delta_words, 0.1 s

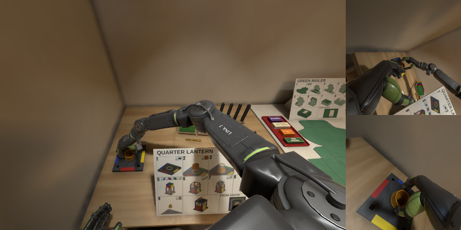R -240 630 388, 0 100 -1, -99 -1 -13, 46, tips 16 15 125, 24 76 126, 7 76 126, -10 43 56, -22 41 51. L -202 529 96, 62 -8 78, 74 -26 -61, 73, tips 15 -2 125, 21 -90 126, 4 -92 125, -12 -92 122, -28 -95 107. Base. Camera 680, 0 66 75, 100 0 0

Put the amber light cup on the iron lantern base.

R right 0 open 20t500490500i500512500m500511500r500497503l500498505 L right 0 tipaway 0 close 20t500488500i500510500m500512500r500512500l501518502 B500500500
